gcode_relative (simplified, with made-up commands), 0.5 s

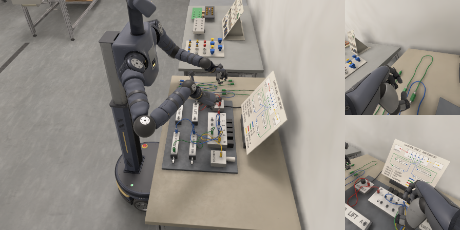R 440 -151 242, -6 34 -94, 98 18 0, 12, tips 17 28 106, 17 66 108, 6 44 74, -10 40 66, -21 39 59. L 518 278 94, 31 -14 -94, -52 -85 -4, 12, tips 17 -28 107, 18 -67 108, 6 -44 74, -10 -40 66, -22 -39 60. Base. Camera 508 -1379 1250, -16 73 -66, 98 17 -4

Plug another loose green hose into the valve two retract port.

T1 G91 G1 X0.1 Y0.1 Z-0.4 A0.0 B0.0 C0.0 S11.8
T2 G91 G1 X-3.6 Y-8.7 Z-23.8 A7.2 B3.2 C28.7 S12.7
